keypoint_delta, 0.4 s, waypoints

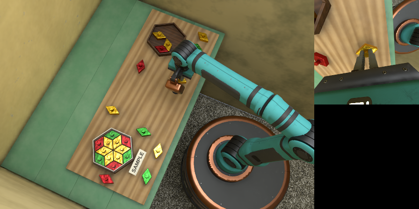R 127 1325 610, 0 100 0, 88 0 -47, 13. Camera 1403, 2 94 34, 100 -2 0

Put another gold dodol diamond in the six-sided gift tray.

R468469637513500507487500491
